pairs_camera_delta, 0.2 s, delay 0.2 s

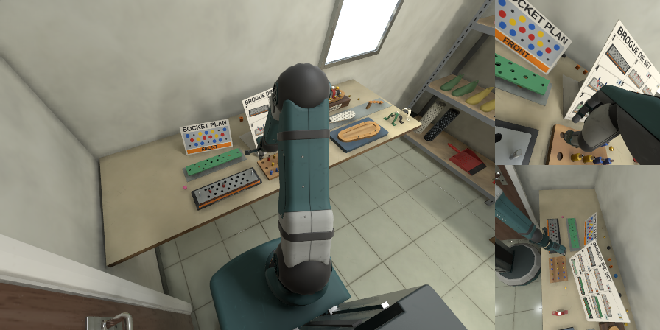R 61 -47 958, -1 60 80, -6 -80 60, 9, tips 15 30 124, 15 64 125, 6 44 74. Base. Head -23 52. Camera 1621, 0 -62 -79

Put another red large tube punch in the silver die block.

position x=+47 y=-2 z=+52 rotation rx=+0.4 ry=+3.2 rz=+3.2 thumb thumb_x=+0 thumb_y=+0 thumb_z=+0 index index_x=+0 index_y=+0 index_z=+0 middle middle_x=+0 middle_y=+0 middle_z=+0 | base forward=+0 left=+0 turn_left=+0.0 | head pan=+0.1 tilt=+0.1
